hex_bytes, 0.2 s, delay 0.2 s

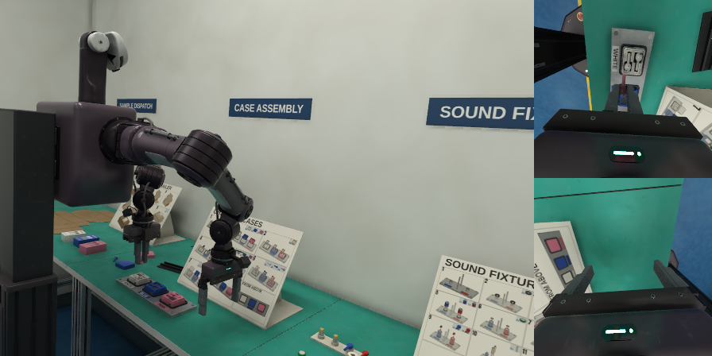R -92 468 953, 0 100 0, -64 0 -77, 110. L -384 444 1172, 0 100 1, 66 -1 75, 13. Base. Camera 550, 1 12 99, 100 -8 0

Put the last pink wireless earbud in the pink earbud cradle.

7FA7FD7FE8008008000007F27F1844800800800E53800800800
